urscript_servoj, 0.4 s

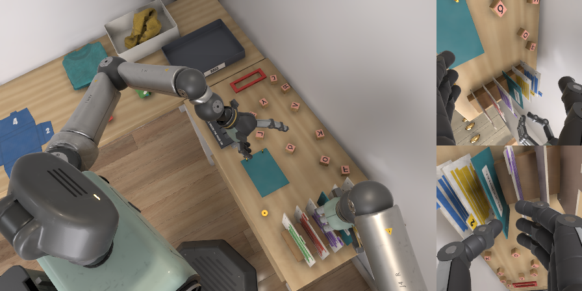R joints 92 61 -87 118 -84 1 -1, 483 -266 982, 11 13 -99, -86 51 -3, 15, tips 0 -17 145, 23 16 146, 0 16 146, -23 16 146. L joints 77 39 -71 120 -71 -20 -55, 532 21 1019, 38 -45 -81, 67 -47 57, 123, tips 0 71 145, 23 -70 147, 0 -69 147, -23 -69 147. Torso joints 745. Base. Camera 191 -289 1892, 24 41 -88, 68 -72 -15
servoj([1.6041, 1.0590, -1.5130, 2.0650, -1.4726, 0.0261, -0.0214]) # right
rq_move(224) # right
set_thumb([0.000, -0.017, 0.145]) # right
set_index([0.023, 0.016, 0.146]) # right
set_middle([0.000, 0.016, 0.146]) # right
set_ring([-0.023, 0.016, 0.146]) # right
servoj([1.3452, 0.6799, -1.2372, 2.0960, -1.2467, -0.3469, -0.9555]) # left
rq_move(7) # left
set_thumb([0.000, 0.071, 0.145]) # left
set_index([0.023, -0.070, 0.147]) # left
set_middle([0.000, -0.069, 0.147]) # left
set_ring([-0.023, -0.069, 0.147]) # left
set_torso([0.745])
set_base([0.000, 0.000, 0.0000])

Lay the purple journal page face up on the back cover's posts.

servoj([1.7849, 0.9076, -1.7760, 1.9755, -1.4803, 0.1208, -0.1571]) # right
rq_move(223) # right
servoj([1.3557, 0.6554, -1.2516, 2.0862, -1.2547, -0.3604, -1.0149]) # left
set_index([0.023, -0.069, 0.147]) # left
set_base([0.000, 0.000, -0.0001])
